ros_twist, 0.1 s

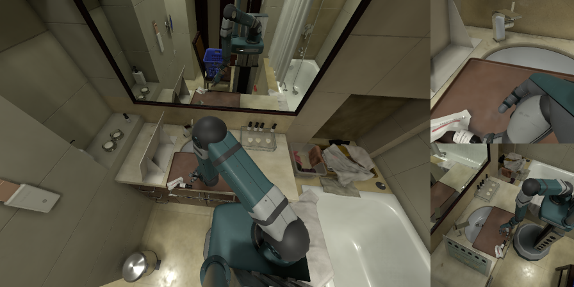R 332 372 897, -23 58 -78, 96 0 -28, 24, tips 15 20 125, 15 74 125, 6 44 74. Base. Head 8 55. Camera 11 184 1754, 57 8 -82, 14 -99 0

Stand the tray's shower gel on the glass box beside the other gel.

twist: {linear: {x: -0.004, y: 0.006, z: -0.005}, angular: {x: 0.00, y: 0.00, z: 0.00}}
gripper: {position: 0.024}
thumb: {thumb_x: 0.000, thumb_y: 0.000, thumb_z: 0.000}
index: {index_x: 0.000, index_y: 0.000, index_z: 0.000}
middle: {middle_x: 0.000, middle_y: 0.000, middle_z: 0.000}
cmd_vel: {linear: {x: 0.000, y: 0.000}, angular: {z: 0.00}}
head: {pan: 0.00, tilt: 0.00}
